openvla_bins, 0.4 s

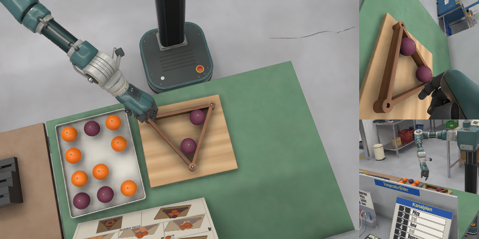R -122 -14 1020, -7 58 81, 98 21 -6, 40, tips 15 9 124, 15 84 125, 6 43 74, -10 40 66, -21 39 60. Base. Camera 1100, 0 -25 -97

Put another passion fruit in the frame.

69 134 128 132 124 183 104 128 128 128 128 128 128 128 128 128 128 128 128 128 128 128 128 128 128
